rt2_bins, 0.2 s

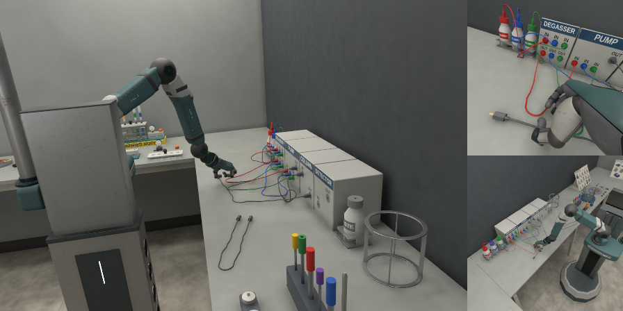R 366 -462 28, 45 3 -89, -5 -100 -6, 14, tips 17 27 106, 17 67 108, 6 44 74. Base. Camera -1070 -322 588, 95 -13 -30, -16 -98 -8

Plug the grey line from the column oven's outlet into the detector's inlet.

0 144 136 125 121 133 145 217 128 128 128 128 128 128 128 128 128 128 128 128
